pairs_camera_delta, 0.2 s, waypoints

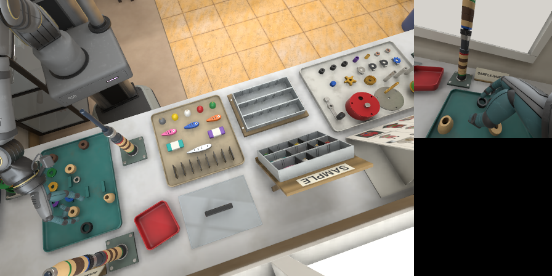R -350 191 579, 55 31 77, -4 94 -35, 25, tips 12 14 104, 13 65 105, 6 36 62. Base. Camera 1419, -6 -35 -93

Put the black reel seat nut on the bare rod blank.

position x=-16 y=+39 z=+10 rotation rx=+0.2 ry=+3.8 rz=+10.3 thumb thumb_x=+0 thumb_y=+0 thumb_z=+0 index index_x=+0 index_y=+0 index_z=+0 middle middle_x=+0 middle_y=+0 middle_z=-1
